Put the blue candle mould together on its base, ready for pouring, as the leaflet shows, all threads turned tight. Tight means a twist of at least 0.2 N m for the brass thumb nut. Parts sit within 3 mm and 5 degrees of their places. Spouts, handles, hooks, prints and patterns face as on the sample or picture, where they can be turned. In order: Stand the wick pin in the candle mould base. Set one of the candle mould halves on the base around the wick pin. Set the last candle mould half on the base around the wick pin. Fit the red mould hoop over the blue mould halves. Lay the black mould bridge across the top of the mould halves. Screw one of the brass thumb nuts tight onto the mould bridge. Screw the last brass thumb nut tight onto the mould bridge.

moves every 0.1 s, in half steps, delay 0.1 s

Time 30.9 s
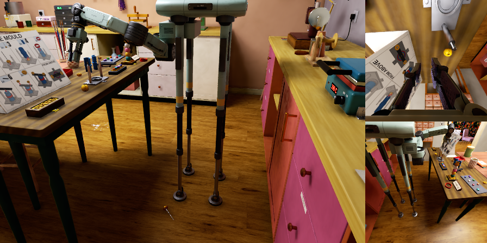C526 R355572582485587452596500471024e441542569

E380518
E410513
E444508
hold
hold
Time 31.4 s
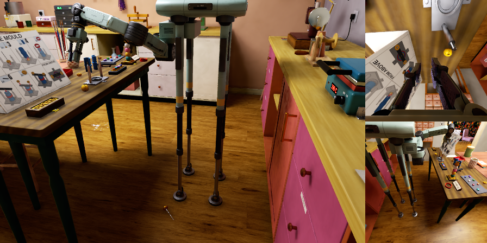C526 R355572582485587452596500471024e441542569

hold
hold
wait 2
R507496490500498500540
R517492475503494500540
R533486454507482501540
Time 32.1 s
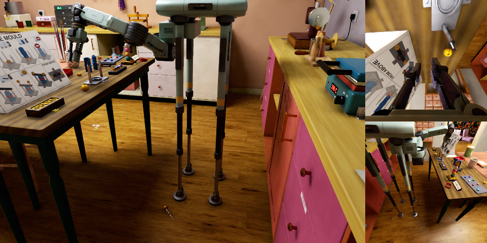C526 R355572581486587452596500471025e441542569

R544484440511470503540
R550486434520454509534e547492490
R549488435524442513500
R549488438527436513500
R547490440525434512500
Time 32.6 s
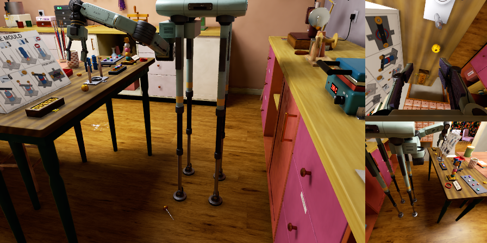C526 R365568567494592461600507502064e451541566

R547496442523436509500e533498496
R550500445521436507500e534496497
R553502448521436507500
R556504451521436507500
R558506454520438506500
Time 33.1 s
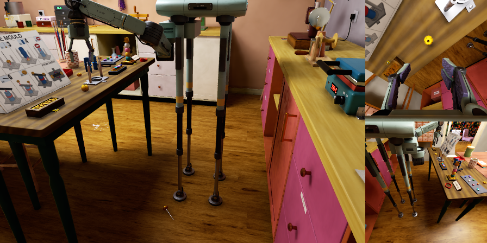C526 R378567552503598481581509558072e460542565

R561504451518438504500e547496499
R564502445516444504500
R566500438513452507500
R560504438508470506500
R549502447506488506500
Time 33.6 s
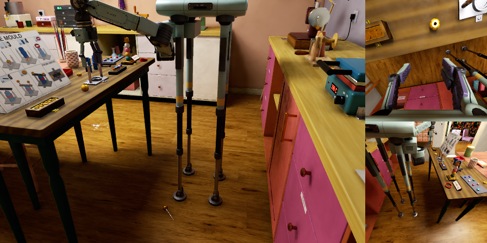C526 R394568539503600498541501591072e472543564

R533502462501498504500
R520500475e517492506
R510500487
hold
hold
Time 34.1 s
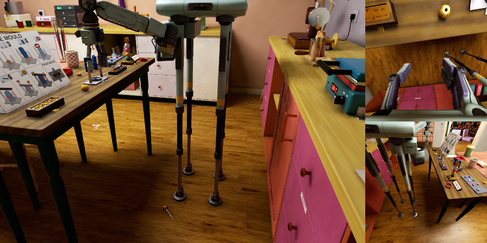C526 R402569530499600500536500593072e478543564

hold
hold
Re496506496
Re494522491
Re489528489
hold
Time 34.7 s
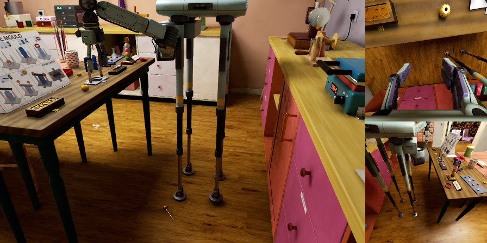C526 R402569530499600500536500593072e477545564

hold
hold
R500500500
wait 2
B499500502
B497499509
B494498519
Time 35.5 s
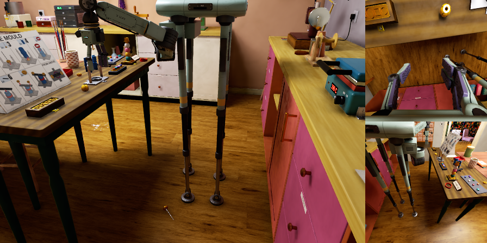C526 R403569529500600500535500593072e477547563

B490496530
B487495540
B484494549
B482493557
B479492565
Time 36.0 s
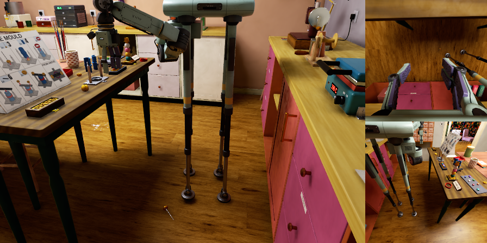C526 R424569515500600500523500597072e491547559

B477490571
B476490576
B475489579
B474489581
B474489582
